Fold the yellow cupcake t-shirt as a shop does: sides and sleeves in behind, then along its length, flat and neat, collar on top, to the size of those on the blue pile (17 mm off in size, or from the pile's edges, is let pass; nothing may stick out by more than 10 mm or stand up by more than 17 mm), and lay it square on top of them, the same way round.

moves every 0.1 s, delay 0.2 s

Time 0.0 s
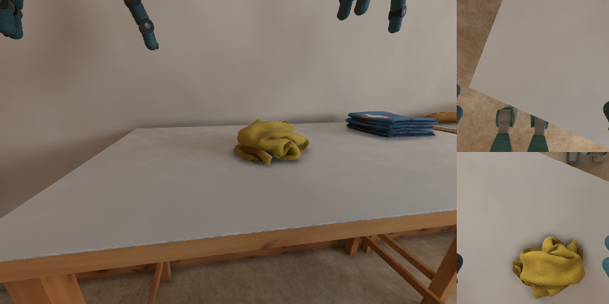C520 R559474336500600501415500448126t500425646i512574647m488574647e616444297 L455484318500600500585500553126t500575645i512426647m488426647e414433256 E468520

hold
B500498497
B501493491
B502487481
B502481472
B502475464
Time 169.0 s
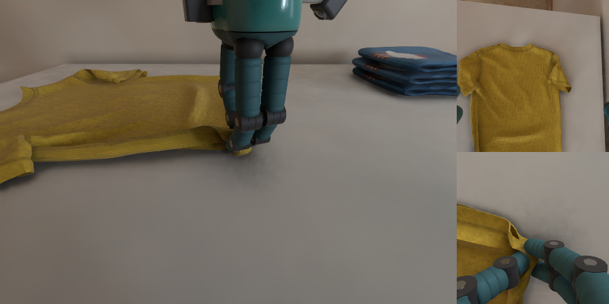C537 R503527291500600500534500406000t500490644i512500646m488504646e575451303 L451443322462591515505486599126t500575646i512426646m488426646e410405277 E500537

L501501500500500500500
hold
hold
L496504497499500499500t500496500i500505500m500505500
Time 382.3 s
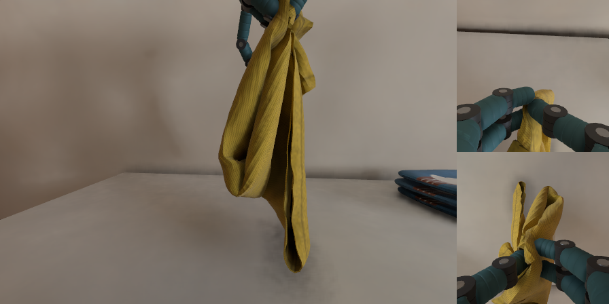C509 R511474296503597525401500510003t500489645i512508645m488510646e585422276 L516473342506587550599500488000t500504642i512493645m488492645e440431299 E506509

B500509500
B500506500
hold
hold
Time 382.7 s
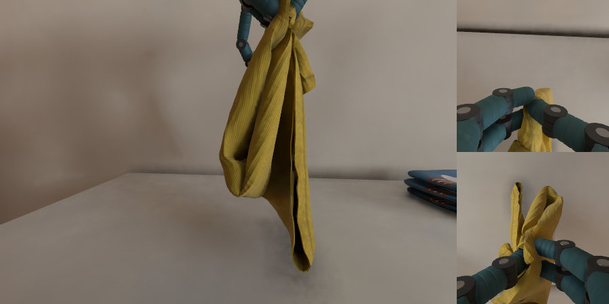C509 R511474296503597525401500510003t500489645i512508645m488510646e585422276 L516473342506587550599500488000t500504642i512493645m488492645e440431299 E506509

hold
hold
hold
hold
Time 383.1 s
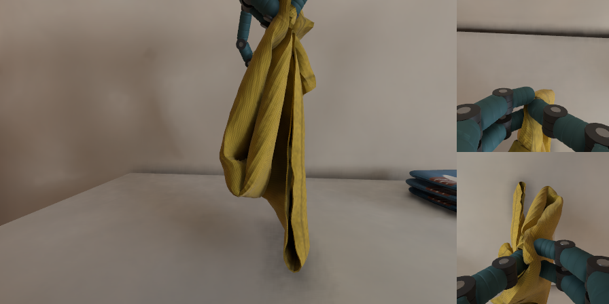C509 R511474296502597525401500510003t500489645i512508645m488510646e584422276 L516473342506587550599500488000t500504642i512493645m488492645e440431299 E506509

hold
hold
hold
hold
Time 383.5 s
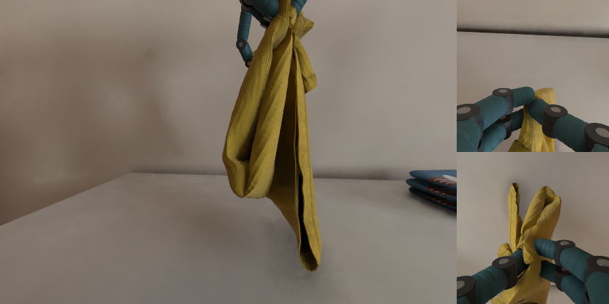C509 R511474296503597525401500510003t500489645i512508645m488510646e584422276 L516473342506587550599500488000t500504642i512493645m488492645e440431299 E506509

hold
hold
hold
hold
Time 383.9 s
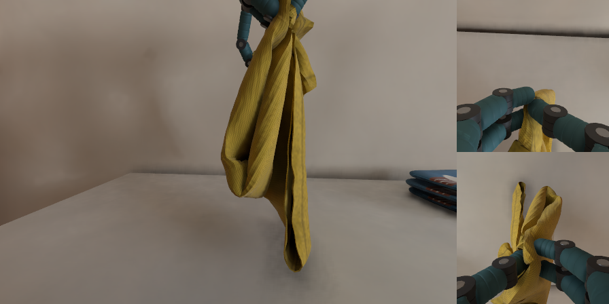C509 R511474296503597525401500510003t500489645i512508645m488510646e585422276 L516473342506587550599500488000t500504642i512493645m488492645e440431299 E506509

hold
hold
hold
hold
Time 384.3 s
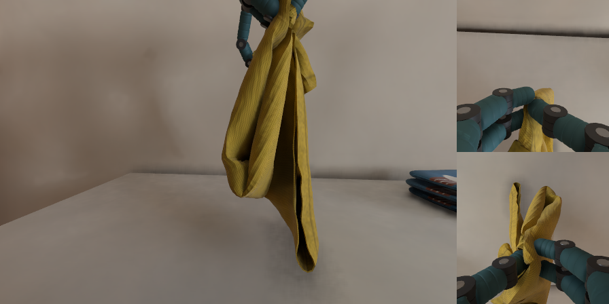C509 R511474296503597525401500510003t500489645i512508645m488510646e585422276 L516473342506587550599500488000t500504642i512493645m488492645e440431299 E506509

hold
hold
hold
hold
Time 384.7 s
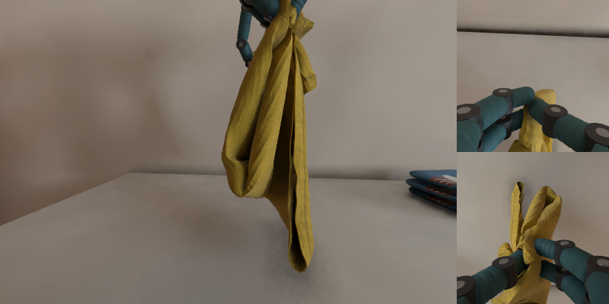C509 R511474296503597525401500510003t500489645i512508645m488510646e585422276 L516473342506587550599500488000t500504642i512493645m488492645e440431299 E506509

hold
hold
hold
hold
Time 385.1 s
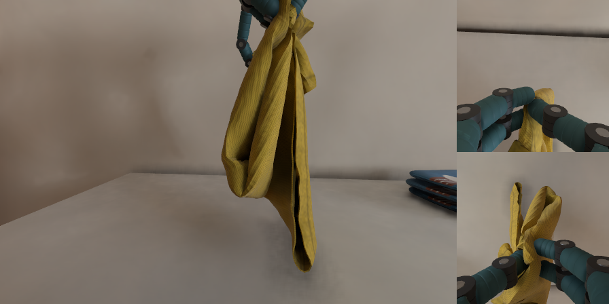C509 R511474296503597525401500510003t500489645i512508645m488510646e585422276 L516473342506587550599500488000t500504642i512493645m488492645e440431299 E506509

hold
hold
hold
hold
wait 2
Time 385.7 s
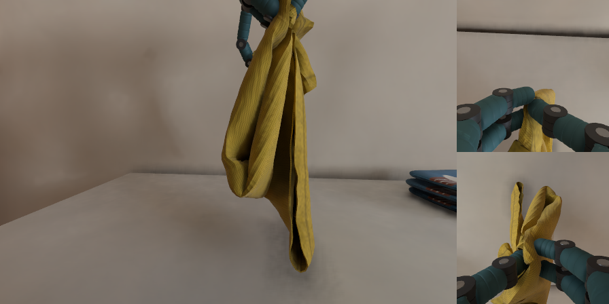C509 R511474296503597525401500510003t500489645i512508645m488510646e585422276 L516473342506587550599500488000t500504642i512493645m488492645e440431299 E506509

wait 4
R500501500 L500501500
R499506500500500499500 L499506500500500499500
R497512500 L497512500
R495515500500500498500 L495515501500500498500
R495516500500500498500 L494516501500499498500
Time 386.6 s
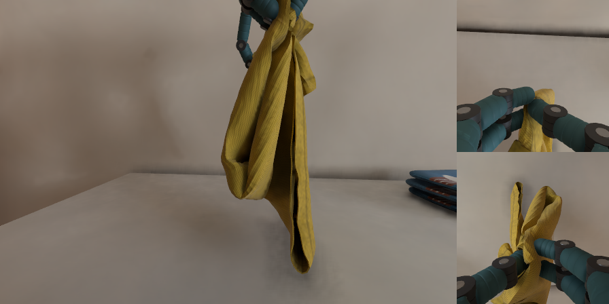C509 R511475296503597525401500510003t500489645i512508645m488510646e584422277 L516474342506587550599499488000t500504642i512493645m488492645e439431300 E506509

R494517501500500498500 L493517501499499498500
R493518501500500498500 L493518501499500498500
R491519501500500497500 L492519501500500498500
R490520500500500497500 L490519501500499497500
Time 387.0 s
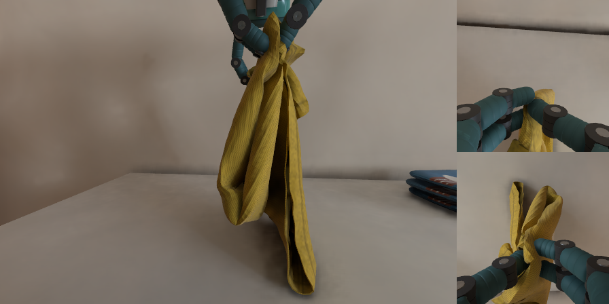C509 R509482296506597525401503510003t500489645i512508645m488510646e581424280 L514481342508587549599496489000t500504642i512493645m488492645e435435301 E506509

R489520501500500497500 L488520501499500496500
R487519501500500496500e477503507 L487520502499500496500
R484519502500500495500e472503507 L485520502500500495500
R482519502499500494500e469504507 L482519502500500494500
